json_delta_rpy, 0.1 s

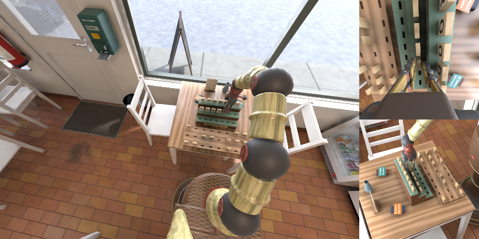R 699 -52 889, -1 0 -100, 100 0 -1, 19. Base. Camera 47 203 1757, 50 9 -86, 18 -98 0

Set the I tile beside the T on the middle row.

{"arm": {"position": {"x": 0.1, "y": 0.1, "z": 8.2}}}
